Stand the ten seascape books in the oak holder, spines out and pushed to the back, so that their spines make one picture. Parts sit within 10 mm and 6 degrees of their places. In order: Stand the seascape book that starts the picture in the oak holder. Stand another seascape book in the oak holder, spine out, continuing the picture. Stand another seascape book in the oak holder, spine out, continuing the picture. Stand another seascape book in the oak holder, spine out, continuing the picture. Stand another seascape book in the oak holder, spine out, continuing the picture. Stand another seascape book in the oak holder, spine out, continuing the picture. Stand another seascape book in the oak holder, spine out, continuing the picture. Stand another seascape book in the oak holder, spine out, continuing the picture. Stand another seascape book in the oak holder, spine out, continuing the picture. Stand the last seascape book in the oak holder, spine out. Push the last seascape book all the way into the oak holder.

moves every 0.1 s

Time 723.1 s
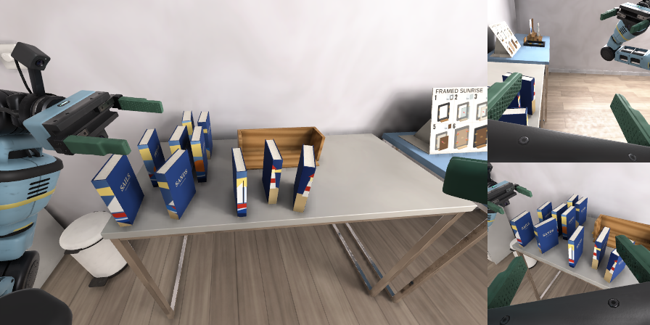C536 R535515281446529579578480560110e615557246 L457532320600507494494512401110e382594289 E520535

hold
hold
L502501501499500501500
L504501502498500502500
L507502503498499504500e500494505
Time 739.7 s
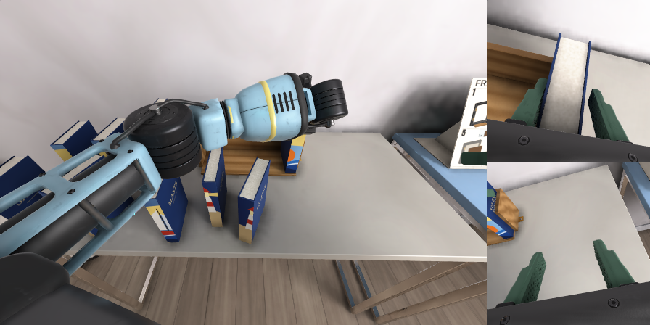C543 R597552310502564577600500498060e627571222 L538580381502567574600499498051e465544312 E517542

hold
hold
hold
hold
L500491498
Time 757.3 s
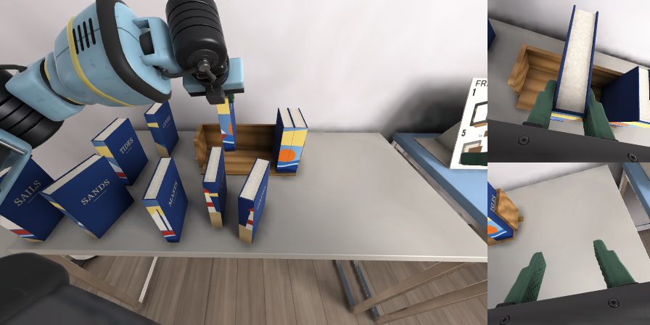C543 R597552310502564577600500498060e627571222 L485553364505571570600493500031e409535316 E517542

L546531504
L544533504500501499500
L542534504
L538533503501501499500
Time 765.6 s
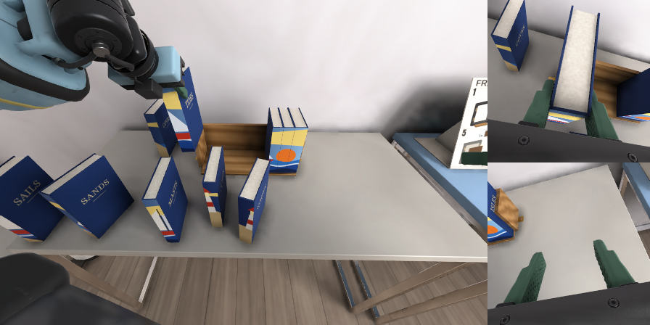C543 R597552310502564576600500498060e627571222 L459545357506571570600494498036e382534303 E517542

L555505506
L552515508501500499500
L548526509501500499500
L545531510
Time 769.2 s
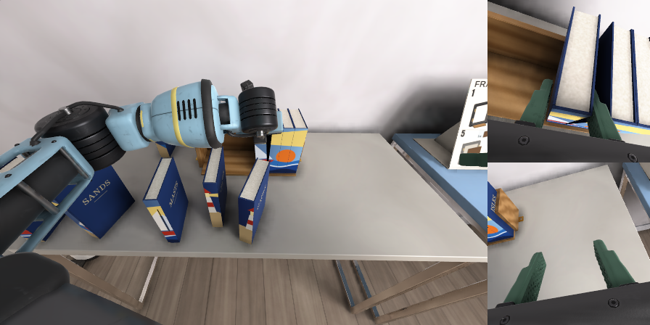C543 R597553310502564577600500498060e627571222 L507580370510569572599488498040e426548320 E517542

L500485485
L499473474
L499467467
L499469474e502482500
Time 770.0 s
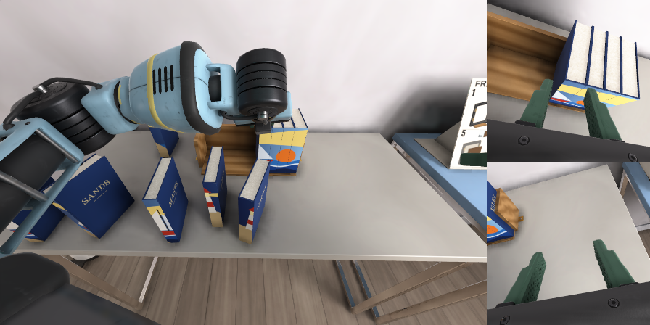C543 R597552310502564576600500498060e627571222 L507564356510569572599488498040e426539319 E517542

hold
B499500501
B496502510
B490504526
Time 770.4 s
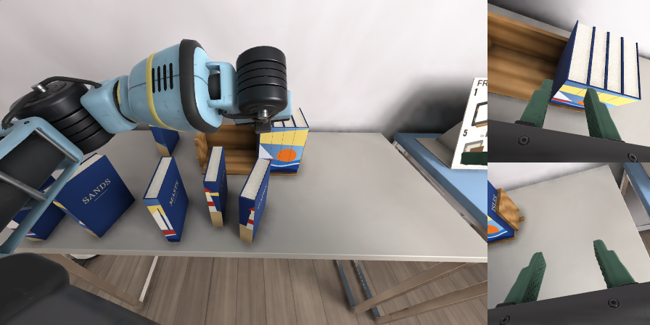C543 R597552310502564577600500498060e626571222 L507563357510569572599488498040e425539319 E517542

B483505543
B477507556
B475508562
L500500499 B475507561
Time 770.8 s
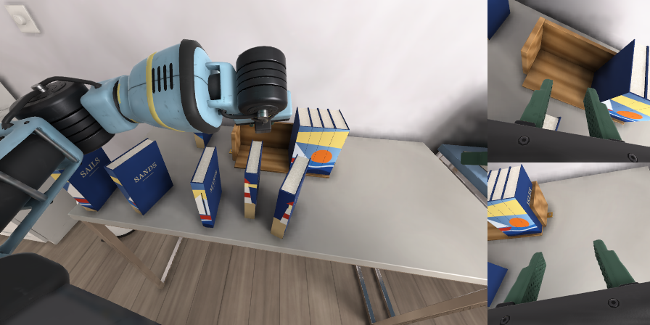C543 R597552310502564577600500498060e627571223 L507563357510569572599488498040e426539319 E517542

B479506553
B484505540
B492503522
hold
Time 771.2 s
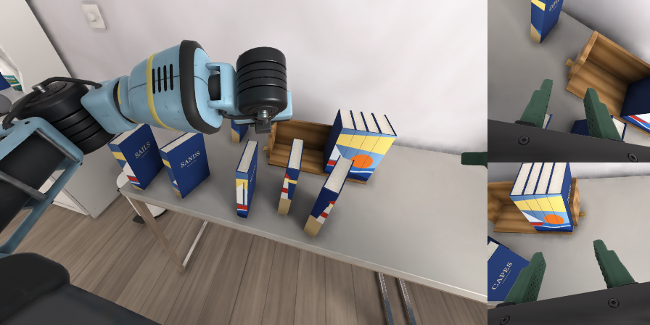C543 R597552310502564577600499498060e627571223 L507563357510568572599488498040e425539319 E517542

hold
hold
hold
hold
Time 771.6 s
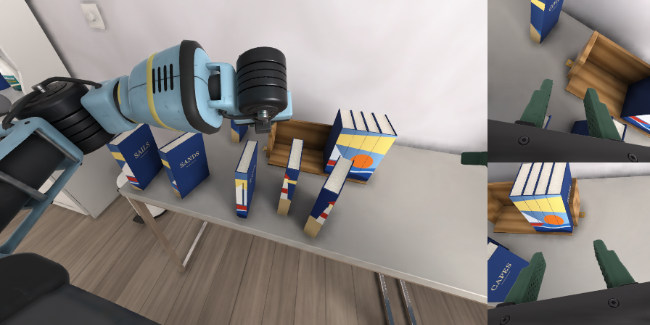C543 R597552310502564577600500498060e627571222 L507563357510569572599488498040e426539319 E517542

hold
hold
R492501501 L493500499
R481502502500501500500 L483501498500501501503
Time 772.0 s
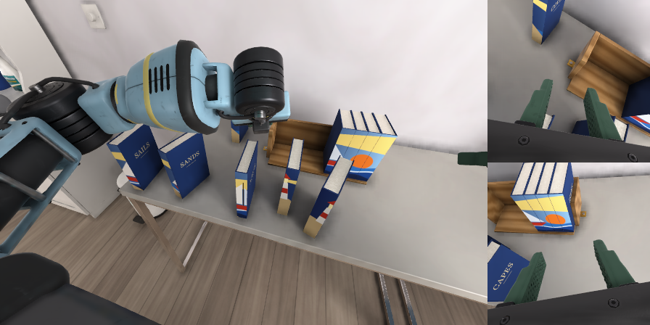C543 R595552310502564577600500498060e626571223 L505563356510569572599488498042e424539319 E517542

R465504505499503500500 L469502498500502501500
R453507507499503500497 L458502498500503501500
R446507508499503500500e485491537 L451502497500503502500
R445508507499503500500e488479534 L449502496500504502504
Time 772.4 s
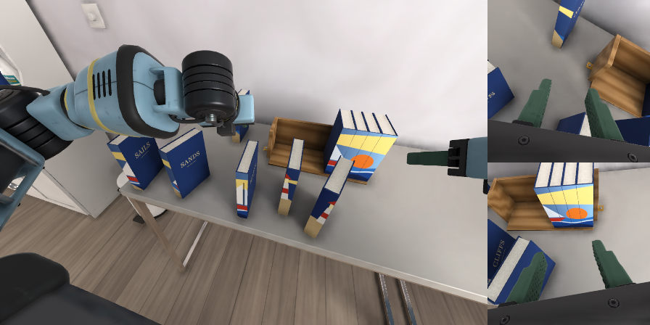C543 R574555313506565575600500493057e621570236 L487564355511569572599491493047e408541316 E517542

R446508507499504500500e487473535 L449502496500504502500
R446508507499503501500e482471536 L449502496499503502500
R445508507499503501500e476469538 L448502496499503502500
R446508507498503500497e472466538 L448503496500503502504
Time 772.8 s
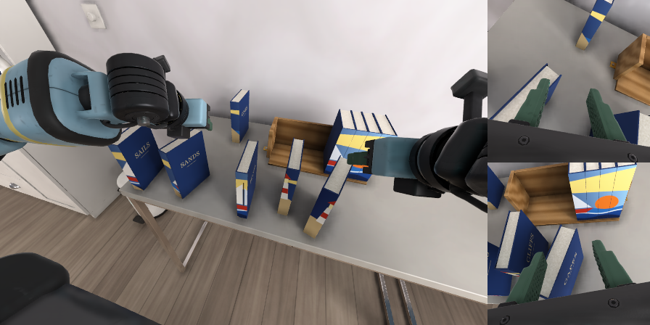C543 R554558316509566574599500488057e613558252 L467565354513569571599493489047e385542306 E517542

R446508507498503500500e467465537 L448503496500503502500
R446508507499503501500e465463533 L449502496500504502500
R446509507499504501500e458461531 L449502496500504502500
R446508507499504500500e453460528 L449502496500503502505
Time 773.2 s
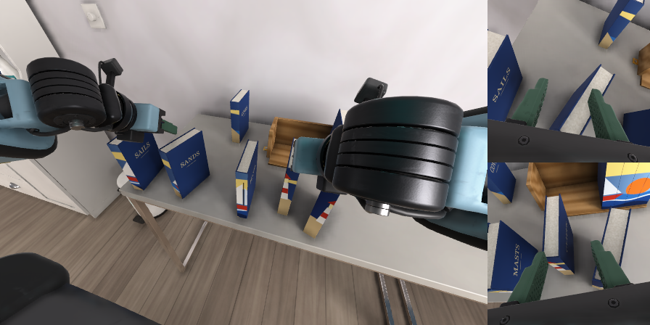C543 R527562320513568572598500482054e597542267 L442566352515569570598496482056e365544288 E517542

R446508507499503500500e450464524 L448502496500503502500
R446508507499503501500e447480522 L449502496500504502500
R447507507499503501500e446485518 L451502496500503502500e486499472
R450508507499503500500e448485513 L454503497500503502500e483502458
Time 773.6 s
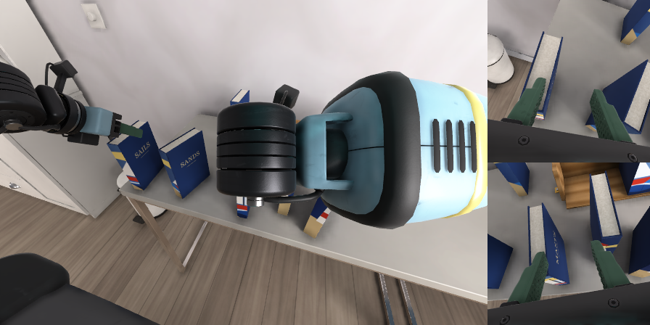C543 R504565323517569570597500477054e575530277 L421566350516570569598499478056e353544268 E517542

R462505505499502500500e459492508 L464502497500503501500
R475502503e475497504 L476500498500501501503
R489503501 L491501499
L498500500500500500500
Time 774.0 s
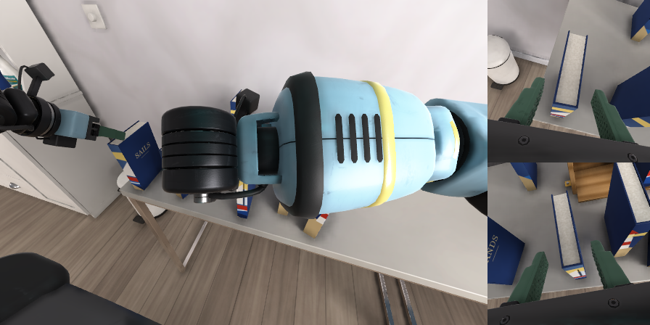C543 R495567324518570570597500476054e562529279 L412567349517570569597500476059e350545258 E517542

hold
hold
hold
R500500501
hold
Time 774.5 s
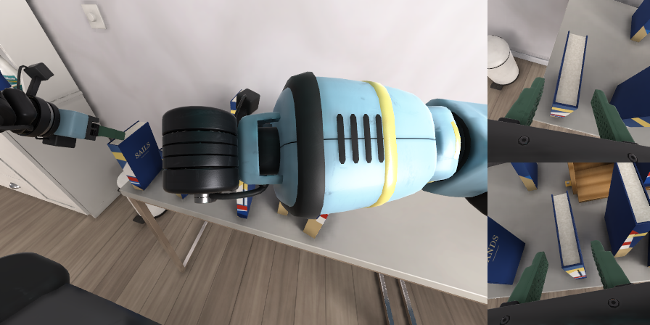C543 R495567324517570570597500476054e562529279 L412567349517570569597500476059e350545257 E517542

hold
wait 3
L501500501
hold
hold
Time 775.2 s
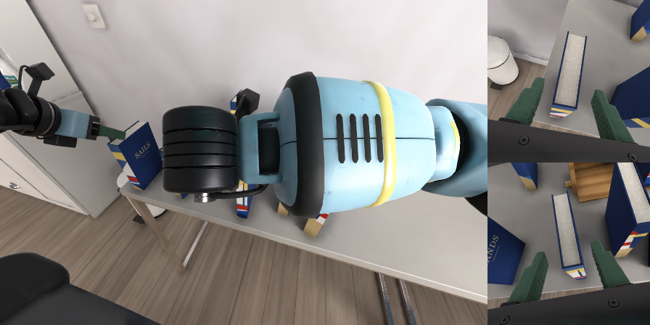C543 R495567324517570570597500476054e562529279 L412567350517570569597500476059e350545258 E517542

hold
R501504504500500500490
R501510508499500501500
R502522509
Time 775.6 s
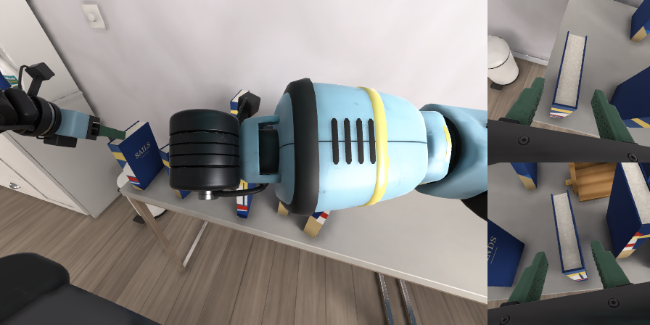C543 R495569326517570569597500476054e562530280 L412567350517570569597500476059e350545258 E517542

R502530507500500500500
R501526504
R500517502
R500508501
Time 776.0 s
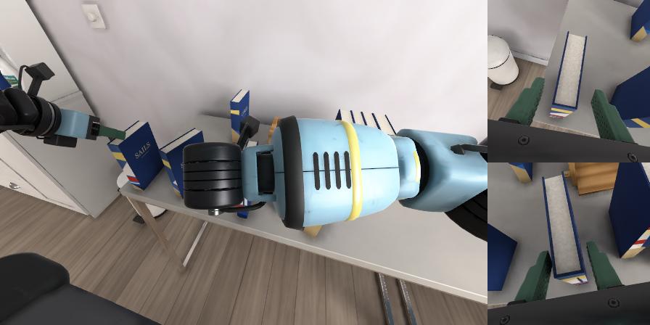C543 R496580328517570569597500476044e563536280 L412567350517570569597500476059e350545258 E517542

hold
hold
R500500500500500500472
hold
hold
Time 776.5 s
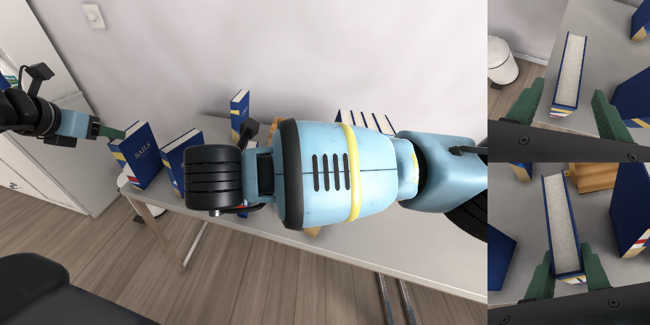C543 R496580328517570569597500476028e563536281 L412567350517570569597500476059e350545258 E517542

hold
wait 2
R500492501
R501482503
R504466510
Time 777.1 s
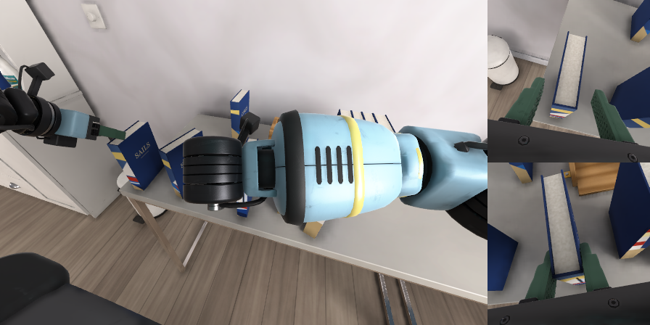C543 R496578328517571569597500476028e563535280 L412567350517570569597500476059e350545258 E517542

R506455517501501499500
R507449522
R508450524502501498500
R514455528
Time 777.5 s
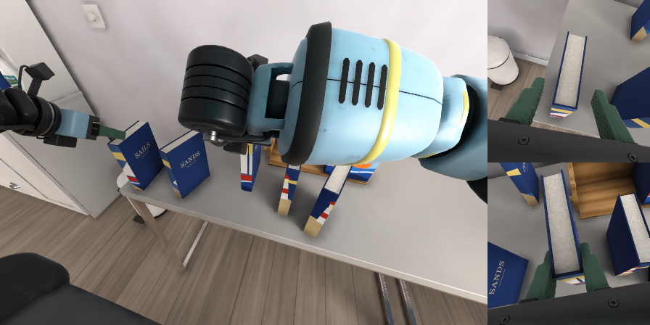C543 R499557337519571568597499475028e562525278 L412567350517570569597500476059e350545258 E517542

R519462533501501498500
R526472538
R530482541501501499500
R534491542501501498500
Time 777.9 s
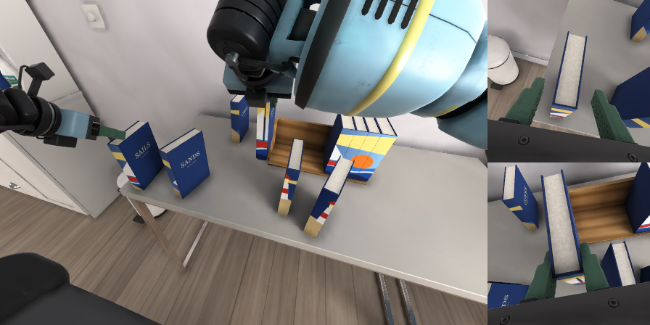C543 R509545353521571568596497473028e563521277 L412567350517570569597500476059e350545258 E517542

R535498541
R538505538501501498500
R542511533
R544520524500501498500
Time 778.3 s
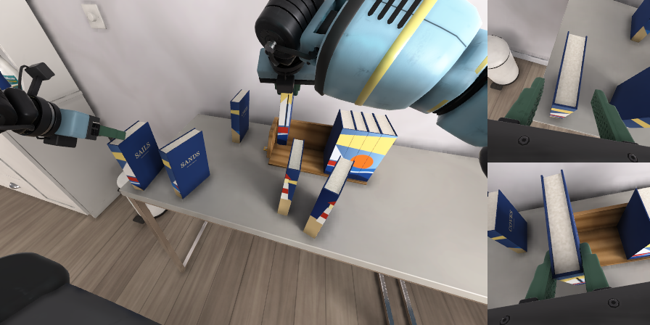C543 R526547369523570567596495472028e565524278 L412567350517570569597500476059e350545258 E517542

R544527515500501498500
R541534504
R539537495501501499500
R536538490500501498500e535516491
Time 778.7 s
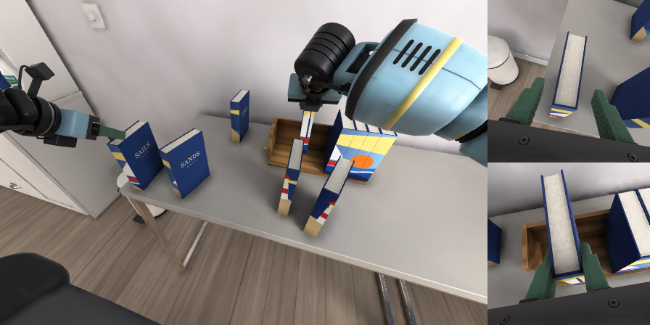C543 R544561372525570567596493471028e578533276 L412567350517570569597500476059e350545258 E517542

R533536489500501498500e530515491
R524527491500501499500e522511492
R515517494
R507507497
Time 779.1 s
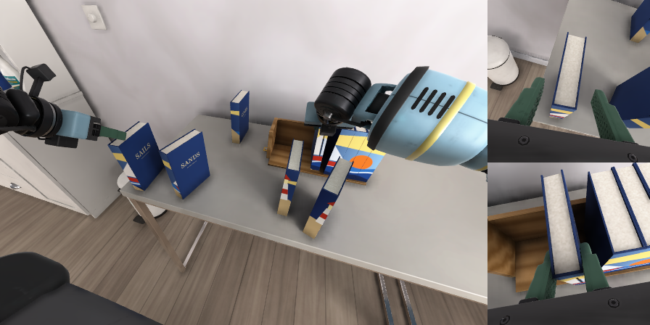C543 R555574369527570566595492470028e588538273 L412568350517570569597500476059e350545258 E517542

hold
hold
hold
hold
R500498500501500499500
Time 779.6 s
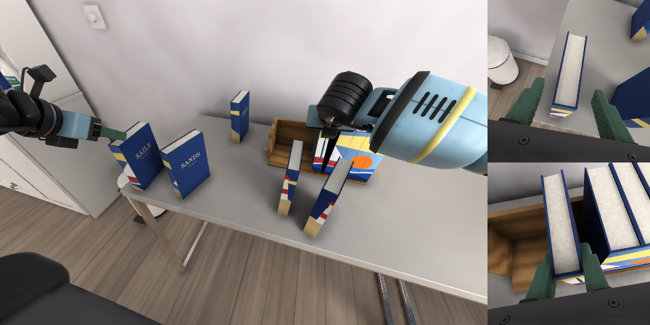C543 R555575369527570566595492470028e589539272 L412568350517570569597500476059e350545258 E517542

hold
hold
R507503505501500498500
R513508510502500496500
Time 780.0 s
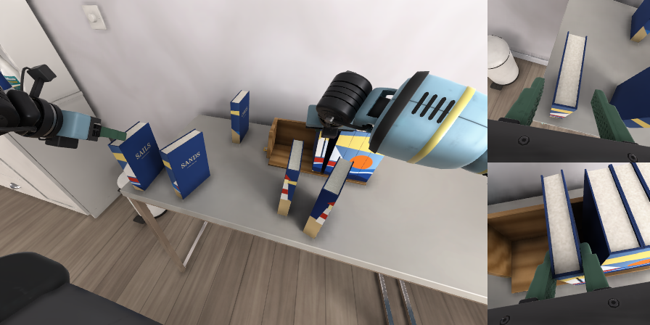C543 R556575370528569566595491470028e589539273 L412568350517570569597500476059e350545258 E517542

R512510508
R505507503500500499510
R501503500500500500504
hold
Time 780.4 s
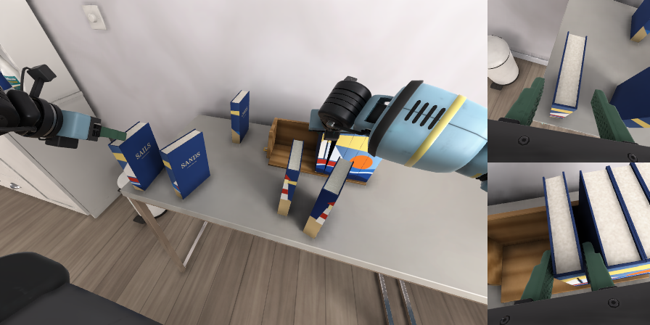C543 R559578372529568567595489470032e589541273 L412568350517570569597500476059e350545258 E517542

hold
hold
hold
R500500500
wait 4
R500501500
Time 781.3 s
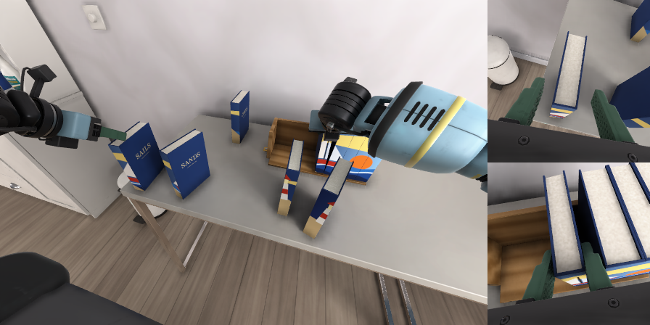C543 R560579372529568567595489470032e589541273 L412568350517570569597500476059e350545258 E517542

hold
hold
hold
R498493494 L501507503500501500491
R495485486 L503515506499501500500
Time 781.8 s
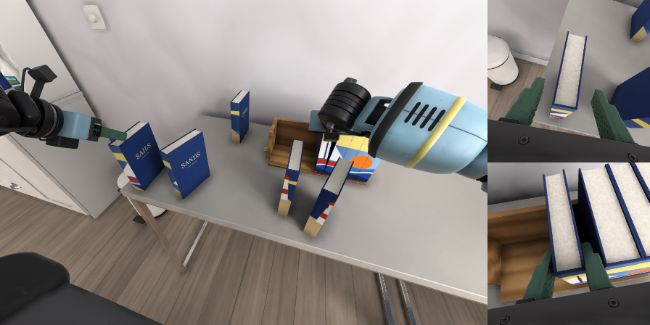C543 R559578371529568567595489470032e589541272 L412569350518570569597500475059e350545258 E517542

R492474476 L503525507
R491468470 L502531506
R493470475 L501526504
R496476487 L501516502
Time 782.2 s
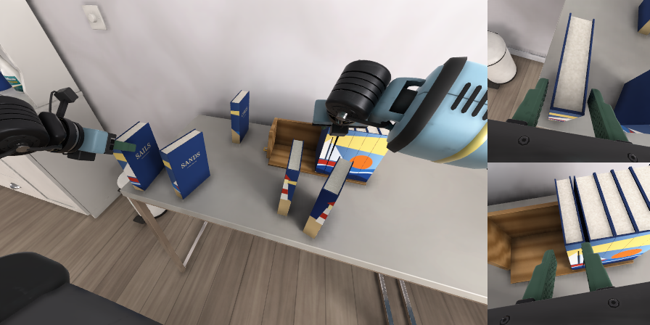C543 R556566360529568567595489470032e594534269 L414580353518571568597500475050e350545260 E517542

R499487495 L500508501
hold
L500500500
L500500500500500500473
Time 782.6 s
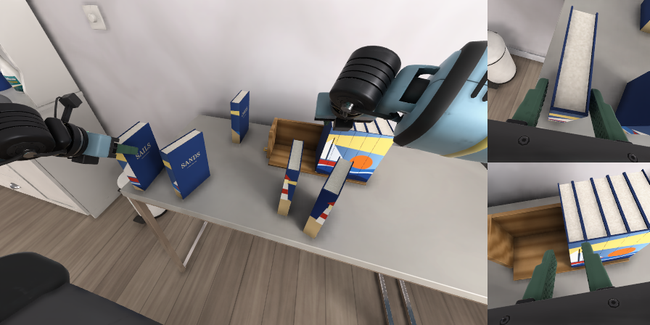C543 R556563359529568567595489470032e594532269 L414582353518571568597500475050e350545260 E517542

hold
hold
hold
hold
hold
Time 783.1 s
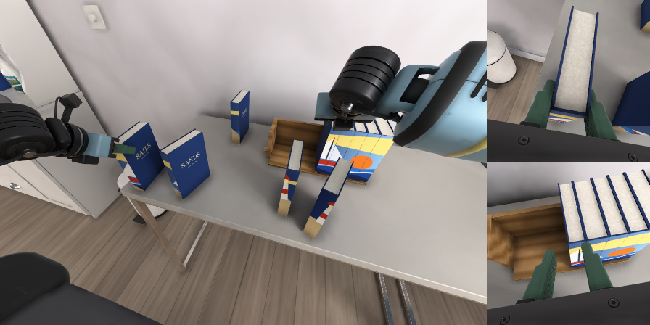C543 R555563359529568567595489470032e594532269 L413582353518571568597500475034e350545260 E517542

R505500493 L501491500
R512500485500500501505 L502481501
R522499472501501502500e529498479 L508465505e500499502
R529500461501501502505e538499469 L513453508502500499500e502499506
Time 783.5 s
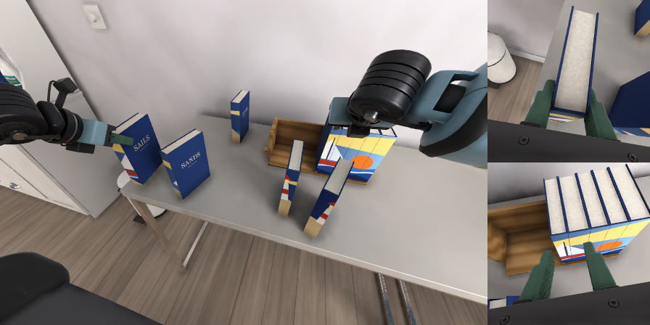C543 R562562350529568567595490469041e601532263 L416573354518572567597499475034e351545262 E517542

R534500456501500502500e541502462 L517447510e504499510
R534501455500500503504e540504458 L519447511501500499500e505498514
R534501455500500503500e538505455 L520447512e507496515
R534501455501500503503e534506451 L522449512e519489537
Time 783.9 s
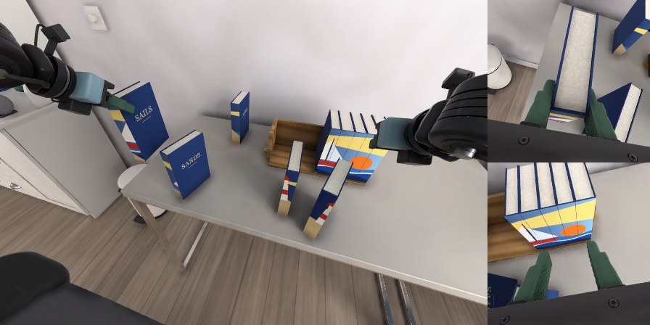C543 R577563331526568568595494469048e618534246 L423552359520571568597498474034e356542274 E517542

R535500455501500503500e531506447 L528452511501500500500
R535499455500500503504 L535457510
R534500455500500503500 L540464509
R531501458500500502500 L546474507501501498500
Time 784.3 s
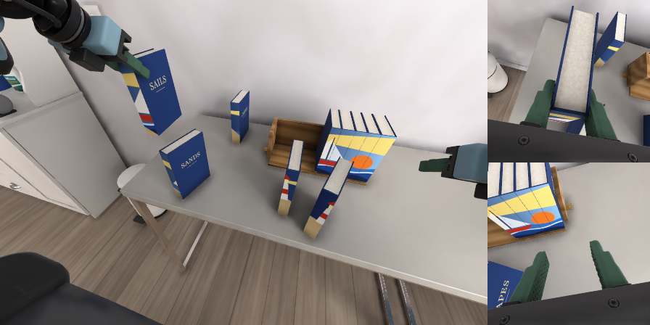C543 R589562314523568569595498469052e630537222 L436536363520571567597498474034e368535291 E517542

R524501468501501502500 L551484506
R515500480 L553492505
R508500491 L554499504501500499500e535489525
L554502503501501498500e535491522
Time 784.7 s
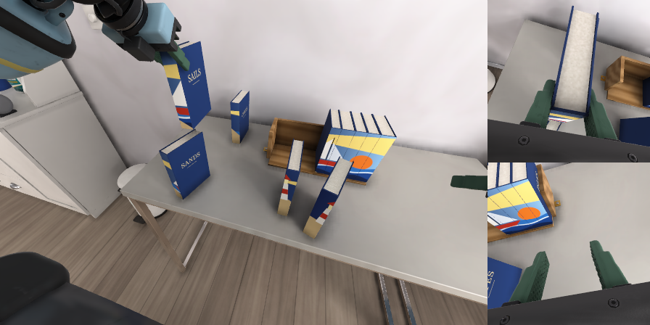C543 R597563304523568570595500469052e633540208 L462533365521571567596496473034e384530304 E517542

L554503503e537491520
L554504503
L554505502501500499500
L554507502501501499500
